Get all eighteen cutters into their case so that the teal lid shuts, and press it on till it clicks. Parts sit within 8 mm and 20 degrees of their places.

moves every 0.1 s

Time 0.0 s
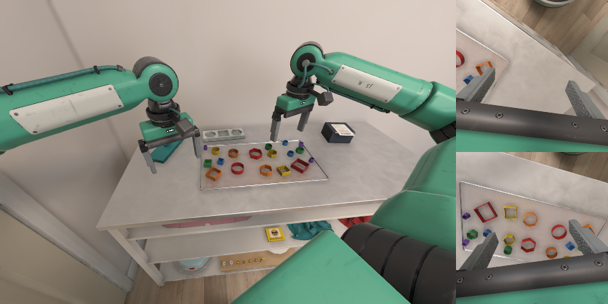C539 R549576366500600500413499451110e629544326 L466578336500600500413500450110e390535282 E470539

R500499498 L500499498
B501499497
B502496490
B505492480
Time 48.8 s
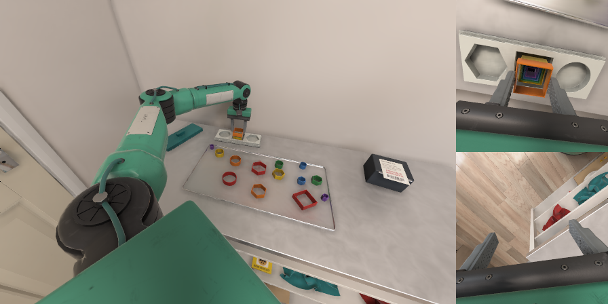C541 R644575210499600500434499575110e621544123 L515625437500600500404500526051e443562377 E548541

hold
hold
L499501498
L499503498
L499504499
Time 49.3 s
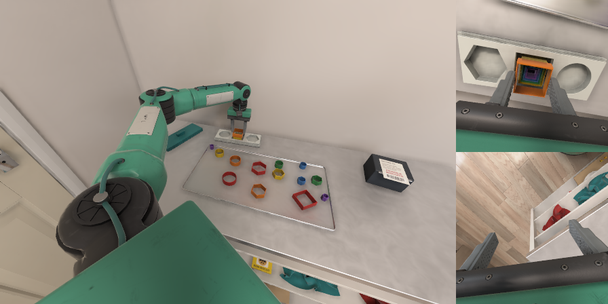C541 R644575210499600500434499575110e621544123 L515626437500600500404500526051e443562377 E548541

L500504500
L500504499
L499504499
L499504499
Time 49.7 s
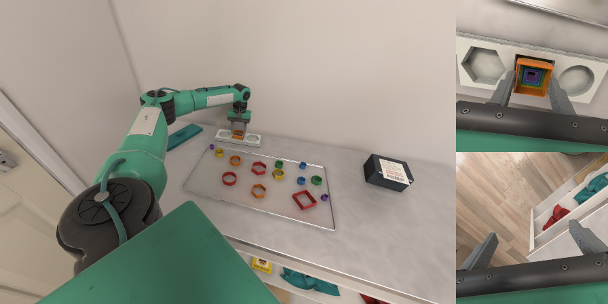C541 R644575210499600500434499575110e621544123 L515628437500600500404500526051e443563377 E548541

L499505499
L499505499
L500504500
L500503500
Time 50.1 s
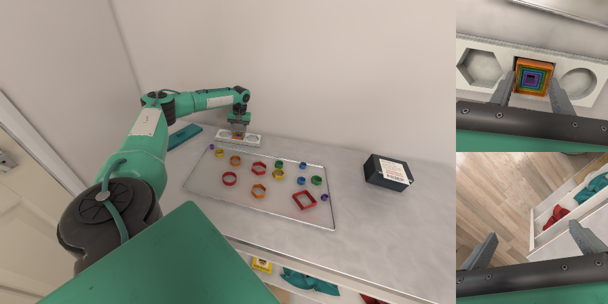C541 R644575210499600500434499575110e621544123 L515631437500600500404500526051e444564377 E548541

L499503499
hold
hold
L500499499
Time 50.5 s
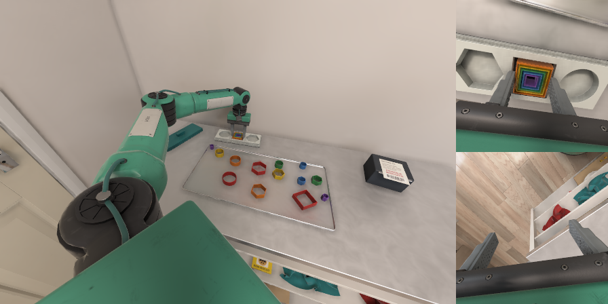C541 R644575210499600500434499575110e621544123 L515632437500600500404500526051e443564377 E548541

L500499499500500500510
L500499499500500500505
L499498499
L499491500
